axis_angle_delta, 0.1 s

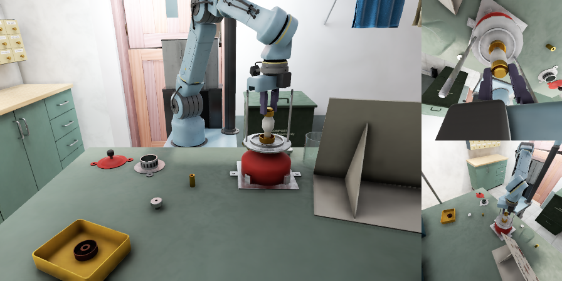R 471 295 202, 1 0 -100, 64 -77 0, 27. Base. Camera 1184 180 405, -92 -7 -39, -6 100 -3

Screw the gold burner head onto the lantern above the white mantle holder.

position: 0.6 0.3 0.0; rotation: 0.02 0.00 -1.00 26.5; gripper: 1.7
base: 0.0 0.0 0.0
